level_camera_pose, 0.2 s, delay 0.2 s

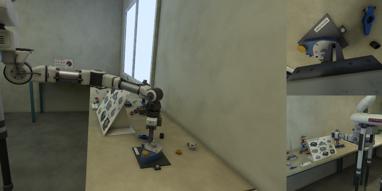R 66 392 776, 1 100 0, 13 0 99, 11. Base. Camera 456, 2 22 98, 100 -7 0
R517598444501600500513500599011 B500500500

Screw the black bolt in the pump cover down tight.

R517598444501600500514500599029
